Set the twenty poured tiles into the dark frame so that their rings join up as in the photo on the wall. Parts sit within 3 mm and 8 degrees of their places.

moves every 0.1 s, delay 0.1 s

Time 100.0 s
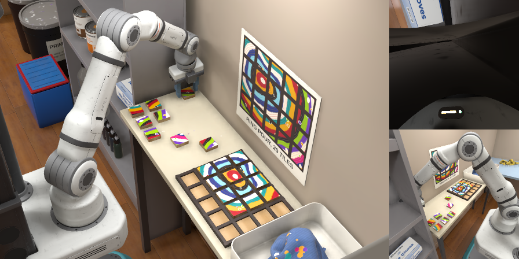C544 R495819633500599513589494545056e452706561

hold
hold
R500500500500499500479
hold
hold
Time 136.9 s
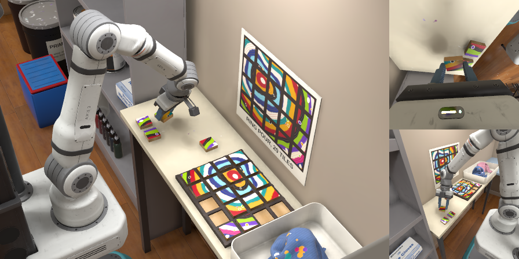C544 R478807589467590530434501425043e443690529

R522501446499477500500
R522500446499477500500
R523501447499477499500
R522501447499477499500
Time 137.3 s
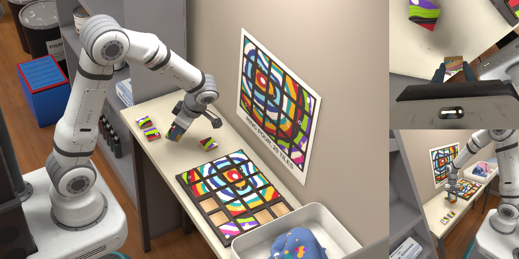C544 R487807565459590518462501407043e449690524

R522500446499478500500
R523500446499478500500
R523501447499477500500
R523501447499477499500
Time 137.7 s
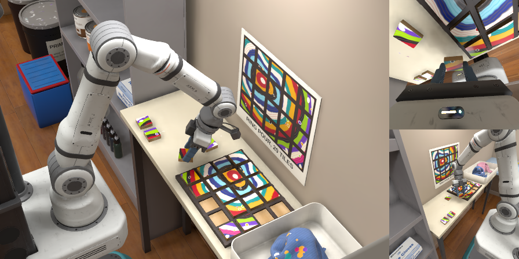C544 R496807542456590504494501400043e454692520

R522501447499477499500
R522502447499477500500
R521504451499479500500
R519506458499482499500
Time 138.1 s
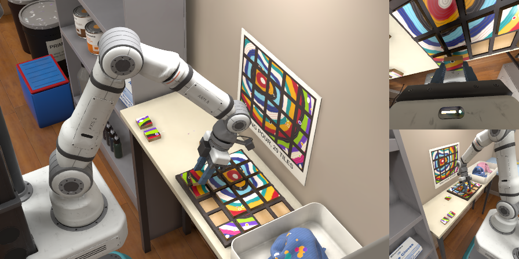C544 R505807519458590489527502404043e459694515

R513506469499486499500
R508505482499492500500
R504503492499496500500
hold
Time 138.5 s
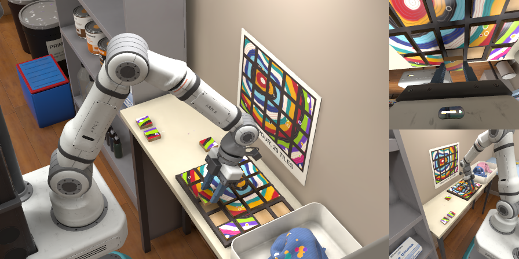C544 R511809505461590481546501411043e463695512

hold
R501506500
R501512500
R500513501
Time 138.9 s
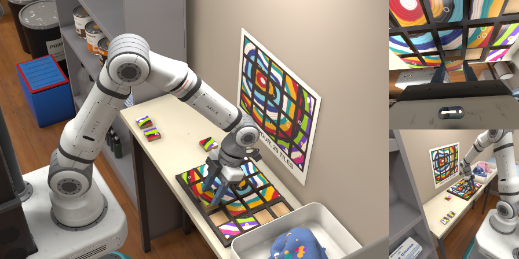C544 R511812505462590480547500412043e465696512

R499510501
R500507500
R500505500
R500503500
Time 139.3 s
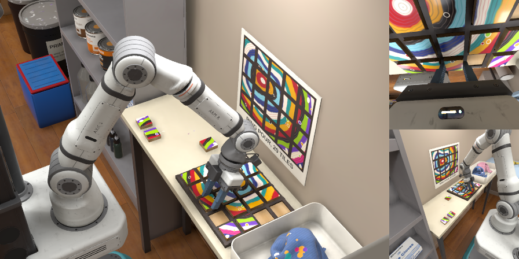C544 R511816505461590480547500412043e467697512

hold
hold
R500500500
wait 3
R500500500500500500510
R500500500500500500504
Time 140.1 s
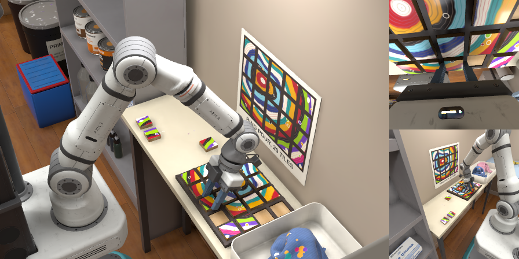C544 R511816505461590480547501412043e467697512

R500498500
R499494501
R500490502
R500487506501500499500
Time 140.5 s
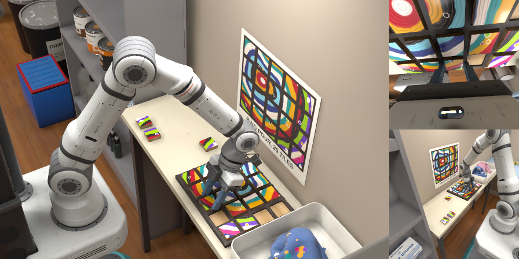C544 R511815505461590480547500412047e466697512

R500486515502500498500
R500486529503500495500
R500489542504499492500
R500493554506499490500
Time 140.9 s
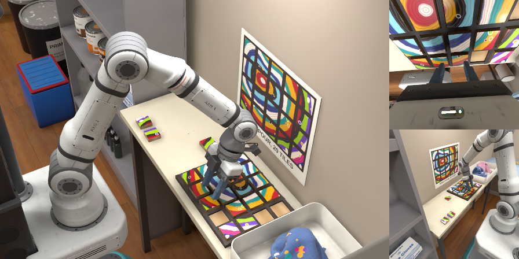C544 R511808514467593483547501412047e458693515

R500497559506500489500
R501499561507500489500
R501500562507499489500
R501503561507499489500
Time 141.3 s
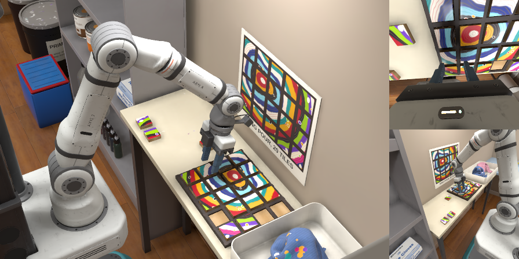C544 R512807536480597489548500412047e453692520

R501506558507500489500
R500508551507500491500
R500509539505499493500
R501509524503500496500
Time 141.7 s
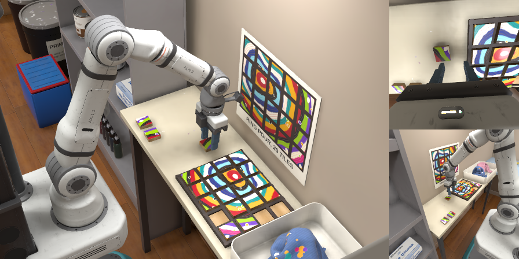C544 R512809561496600498549500413047e451692527

R500506512502500498500
hold
hold
hold
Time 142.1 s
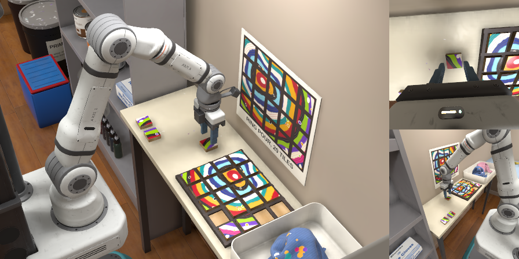C544 R512812568500600500550500413047e451693530

R501507500500500499509
R501513500500501499500
R500515500
R500512500
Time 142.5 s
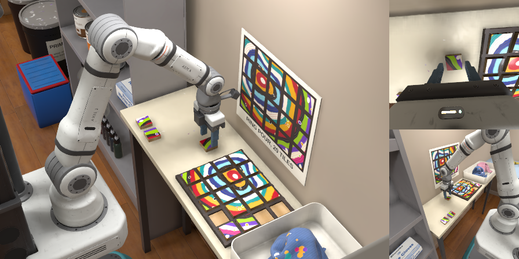C544 R513815568500600500549500413056e453694531

R500509500
R500506500
hold
R500500500
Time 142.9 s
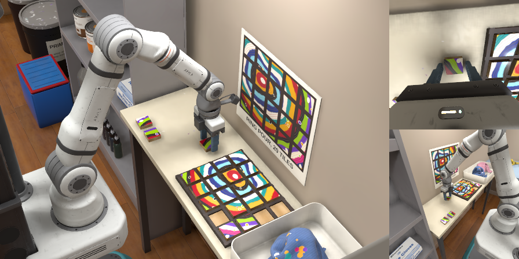C544 R513819568500600500549500413056e455695532

hold
hold
R500500500501500500479
hold
R500499500500500500500
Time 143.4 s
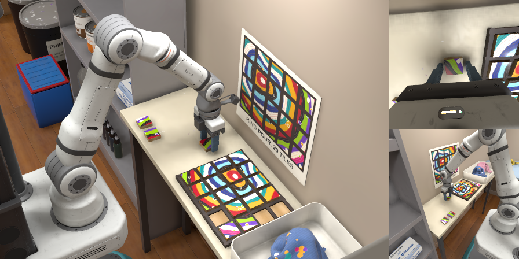C544 R513819568501600501549500413054e455695532

hold
R500499500
R500493500
R500486499
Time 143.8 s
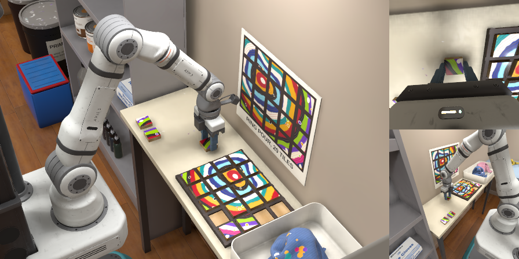C544 R513819568500600501549500413043e454694532

R500482495500503500500
R501481488500507500500
R502482475500515500500
R502484461500523501500
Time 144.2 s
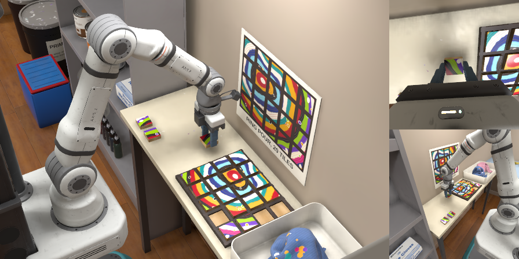C544 R513811564501600501542501409043e449691527

R504490449500530501500
R504495443499535500500
R504498440499537500500
R505499439499537500500
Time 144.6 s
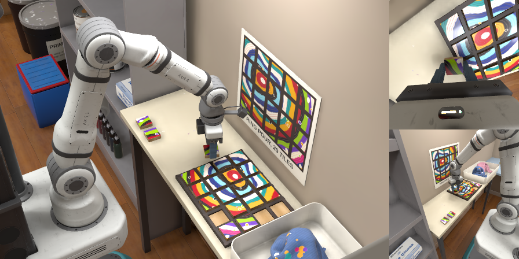C544 R514807542500600501496501400043e445688517

R505500438499537500500
R505501438499537500500
R505502439499537500500
R505504441499536500500
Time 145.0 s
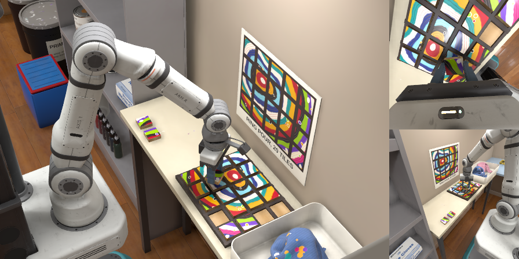C544 R516807519500600501450501413043e444688511

R504507447499532500500
R503508457499526500500
R503507472499517500500
R502505486499509500500
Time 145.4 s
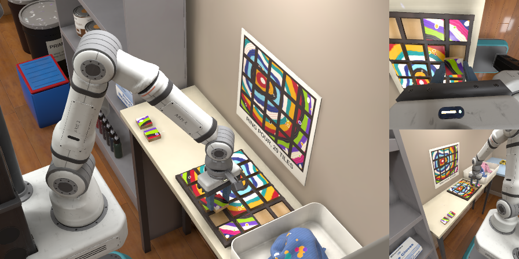C544 R517809496500600500416500446043e447689505

R501503494
hold
R500500500
hold
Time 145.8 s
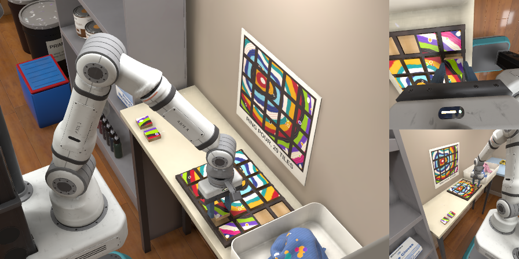C544 R518811492500600500412500453043e449689503

R500501500
R500506500
R500510500
R500511500
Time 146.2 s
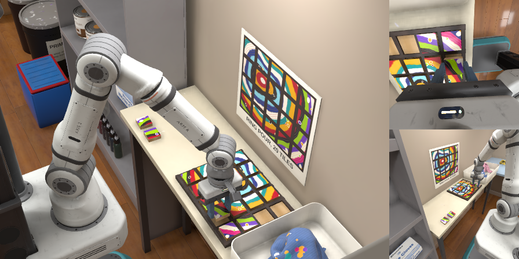C544 R518812492500600500412500453043e449689503

R500510500
R500507500
R500505500
hold
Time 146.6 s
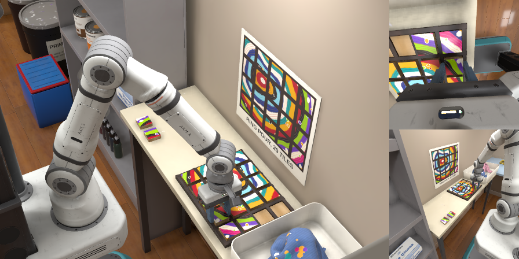C544 R518816492500600500412500453043e452691503

hold
hold
hold
R500500500500500501510
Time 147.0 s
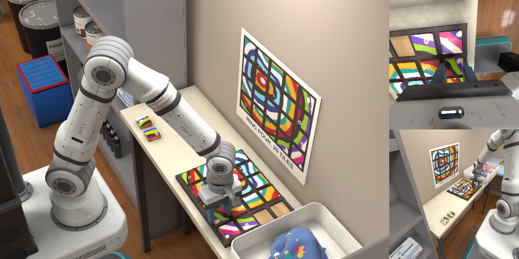C544 R518817492500600499412500453043e453691503

R500500500500500501504
R500497501
R500491501
R498486502
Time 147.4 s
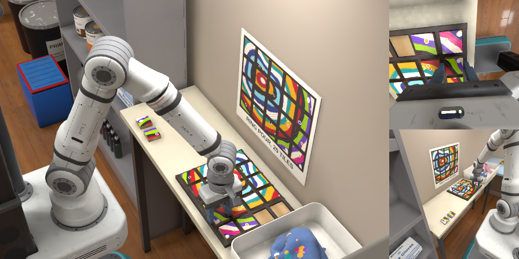C544 R518815492499600499412499453047e452690503

R496484505
R491485515
R484486527501501500500
R477489538
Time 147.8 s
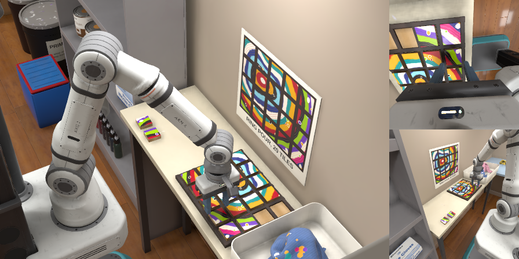C544 R515809497499600499412499453047e447689505

R471494546
R469497551501500501500
R469499552502501501500
R469500551
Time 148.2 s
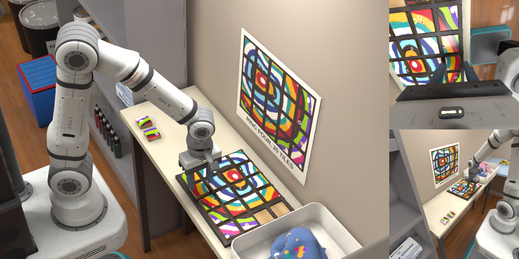C544 R503807517499600500411499454047e435686510

R468500552
R469500552502501501500
R469500552
R469500552
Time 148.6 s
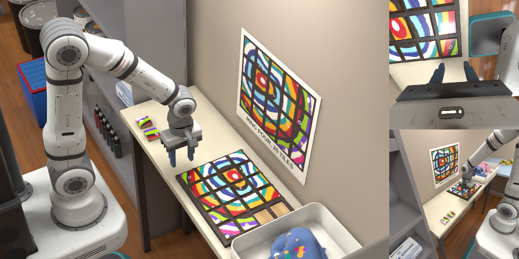C544 R490807540499600501411499455047e427685512

R469500553502500501500
R469501553
R469503552502501501500
R471506548502501501500
